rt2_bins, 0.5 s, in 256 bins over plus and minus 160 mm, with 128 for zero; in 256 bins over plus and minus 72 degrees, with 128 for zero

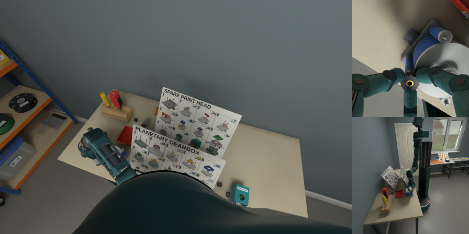R 462 282 93, -1 0 -100, -43 -90 1, 20, tips 0 -18 152, 15 9 152, -16 9 152. Base. Camera 100 -16 861, 55 -13 -82, -23 -97 0

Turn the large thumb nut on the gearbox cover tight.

0 128 128 128 129 128 106 247 128 128 128 128 128 128 128 127 129 128 128 128
